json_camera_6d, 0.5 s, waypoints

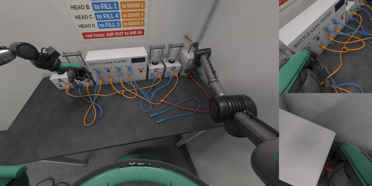R 361 -145 724, -36 35 86, 93 10 35, 4, tips 19 33 106, 18 59 108, 6 45 62, -10 44 56, -22 42 51. L -269 -41 480, 24 80 56, -34 61 -72, 14, tips 17 -27 106, 17 -67 107, 7 -44 74, -10 -40 66, -21 -39 60. Base. Head 0 47. Camera 1351, 0 -63 -78
{"right": {"position": [0.361, -0.145, 0.724], "rotation": [-0.039, -0.932, 0.361, 0.930, 0.098, 0.354], "gripper": 0.004, "thumb": [0.019, 0.033, 0.106], "index": [0.018, 0.059, 0.108], "middle": [0.006, 0.045, 0.062], "ring": [-0.010, 0.044, 0.056], "little": [-0.022, 0.042, 0.051]}, "left": {"position": [-0.269, -0.041, 0.480], "rotation": [0.909, 0.018, -0.416, -0.341, 0.605, -0.719], "gripper": 0.014, "thumb": [0.017, -0.027, 0.106], "index": [0.017, -0.067, 0.107], "middle": [0.007, -0.044, 0.074], "ring": [-0.010, -0.040, 0.066], "little": [-0.021, -0.039, 0.060]}, "base": [0.000, 0.000, 0.000], "head": [0.001, 0.821]}

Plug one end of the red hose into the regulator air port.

{"right": {"position": [0.345, -0.127, 0.659], "rotation": [-0.139, -0.927, 0.348, 0.923, 0.006, 0.385], "gripper": 0.014, "thumb": [0.018, 0.026, 0.107], "index": [0.018, 0.067, 0.107], "middle": [0.006, 0.044, 0.071], "ring": [-0.010, 0.041, 0.064], "little": [-0.021, 0.039, 0.057]}, "left": {"position": [-0.269, -0.041, 0.480], "rotation": [0.909, 0.018, -0.416, -0.341, 0.605, -0.719], "gripper": 0.014, "thumb": [0.017, -0.027, 0.106], "index": [0.017, -0.067, 0.107], "middle": [0.007, -0.044, 0.075], "ring": [-0.010, -0.041, 0.066], "little": [-0.022, -0.039, 0.059]}, "base": [0.000, 0.000, 0.000], "head": [0.001, 0.820]}
